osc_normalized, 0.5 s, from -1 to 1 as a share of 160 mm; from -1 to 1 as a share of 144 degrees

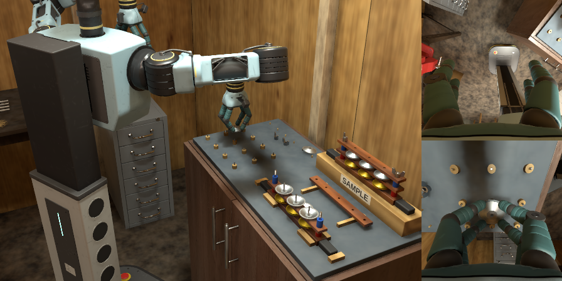R 439 -209 93, 1 0 -100, -86 50 -1, 18, tips 19 -17 131, 19 18 130, -19 18 130, -19 -18 130. L 362 173 332, 0 0 -100, 0 -100 0, 112, tips 19 66 131, 19 -66 131, -19 -66 131, -19 66 131. Base. Camera -776 -1010 831, 70 53 -48, 59 -81 -2

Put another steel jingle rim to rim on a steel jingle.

[-0.414, -0.606, 0.188, 0.000, 0.000, 0.000, 0.94, 0.000, 0.000, 0.000, 0.000, 0.000, 0.000, 0.000, 0.000, 0.000, 0.000, 0.000, 0.000, -0.003, -0.003, 0.001, 0.000, 0.000, 0.000, -1.00, 0.000, 0.000, 0.000, 0.000, 0.000, 0.000, 0.000, 0.000, 0.000, 0.000, 0.000, 0.000, 0.000, 0.000, 0.000]
